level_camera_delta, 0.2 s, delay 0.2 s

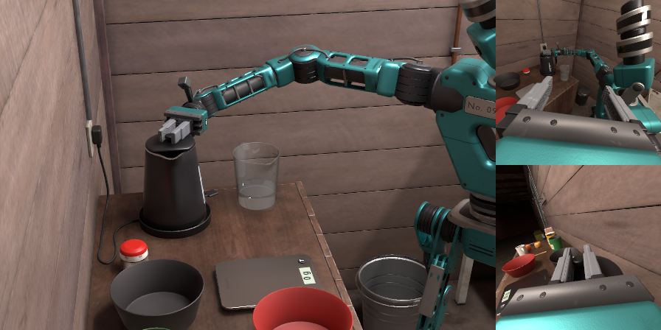R -194 733 1572, -35 -3 -94, -94 0 35, 23. L 515 450 1299, -66 28 70, 73 2 68, 94. Camera 975, -1 46 89, 100 1 0

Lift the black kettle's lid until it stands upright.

R500499500487500504477 L499500500500500500500
